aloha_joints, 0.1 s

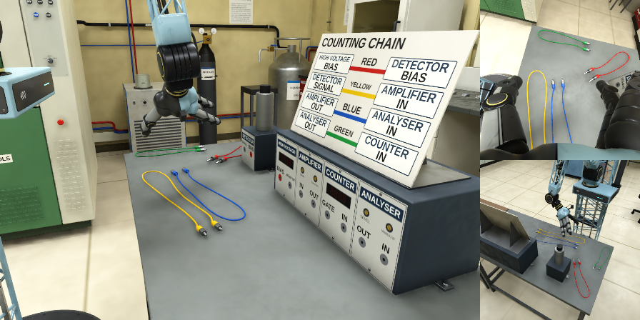R joints -1 39 -15 132 -108 -58 88, 509 97 177, -2 72 -69, 98 16 14, 145, tips 0 -85 176, 30 125 157, 0 83 179, -30 125 157. Torso joints 655. Camera 442 -917 418, 24 91 -33, 97 -26 0
[-0.016, 0.680, -0.270, 2.298, -1.881, -1.020, 1.543, 0.95, 0.000, -0.085, 0.176, 0.030, 0.125, 0.157, 0.000, 0.083, 0.179, -0.030, 0.125, 0.157, 0.655]

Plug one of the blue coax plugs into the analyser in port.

[-0.008, 0.707, -0.265, 2.292, -1.867, -1.016, 1.518, 0.83, 0.000, -0.076, 0.176, 0.030, 0.125, 0.157, 0.000, 0.073, 0.179, -0.030, 0.125, 0.157, 0.655]
